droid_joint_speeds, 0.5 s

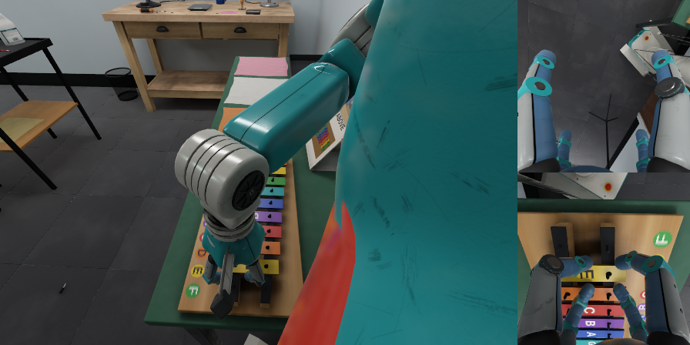R joints 23 42 -73 120 33 -85 96, 225 -191 55, 0 -1 -100, 96 -29 1, 38, tips 0 -26 122, 26 0 121, 0 25 122, -25 0 122. L joints 84 58 -51 88 -83 112 -40, 485 271 508, 0 -1 -100, 0 -100 1, 126, tips 0 73 123, 73 0 123, 0 -73 123, -73 0 123. Torso joints 647. Base. Head -60 45. Camera 117 -70 424, 35 -61 -71, -87 -50 0

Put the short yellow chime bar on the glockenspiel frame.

[0.01, 0.01, 0.01, 0.03, 0.01, -0.02, 0.01, 0.65, 0.000, -0.005, 0.002, 0.006, 0.000, 0.002, 0.000, 0.005, 0.003, -0.008, 0.000, 0.003, 0.00, 0.00, 0.00, 0.00, 0.00, 0.00, 0.00, 0.00, 0.000, 0.000, 0.000, 0.000, 0.000, 0.000, 0.000, 0.000, 0.000, 0.000, 0.000, 0.000, 0.000, 0.000, 0.000, 0.000, 0.00, 0.00]
